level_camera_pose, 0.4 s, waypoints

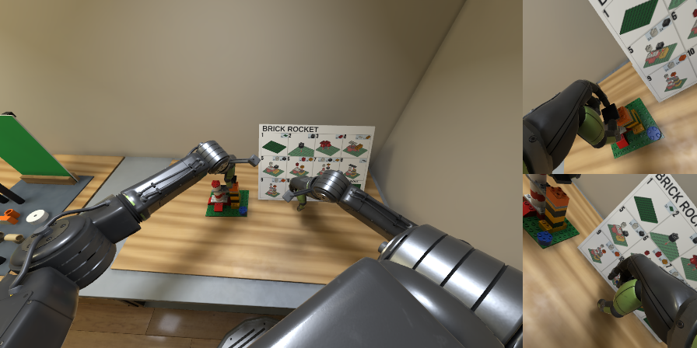R 119 553 401, -2 100 1, -29 -1 96, 28, tips 15 17 124, 15 76 125, 6 44 74, -10 41 66, -22 39 60. L -105 506 460, -1 100 0, -1 0 -100, 16, tips 17 -25 107, 18 -67 108, 7 -45 62, -10 -42 56, -22 -42 51. Base. Head -31 46. Camera 662, 0 72 69, 100 0 0
R530638350498600501471499596028t500500500i500500500m500500500r500500500l500500500 L474627365499600500499500400016t500500500i500500500m500500500r500500500l500500500 B500500500 E500500

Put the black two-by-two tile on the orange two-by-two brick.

Rm500500501l501500500 L474629365499600501498500400001t500494497i501509496l501501501 E501500
